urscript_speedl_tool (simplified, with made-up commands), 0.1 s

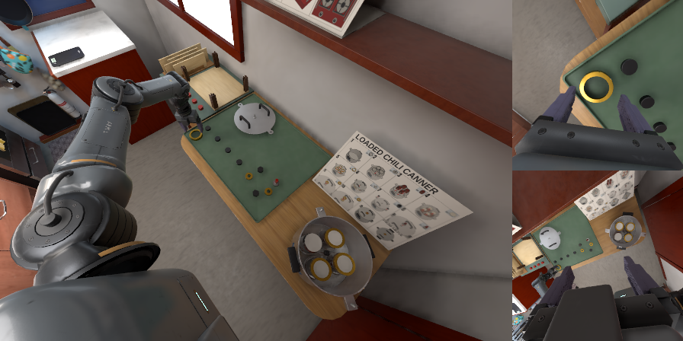R 220 43 126, 5 98 19, 41 16 -90, 94. L -340 724 623, 0 100 0, 100 0 -6, 77. Base. Head 47 63. Camera 789, 0 89 45, 100 0 0

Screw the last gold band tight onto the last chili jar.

right: speedl(in_tool([0.000, 0.000, 0.000, 0.00, 0.00, 0.00]), a=5)
right: rq_move(0)
left: speedl(in_tool([0.006, -0.010, -0.002, 0.00, 0.00, 0.00]), a=5)
left: rq_move(46)
set_base([0.000, 0.000, 0.00])
set_head([0.00, 0.00])
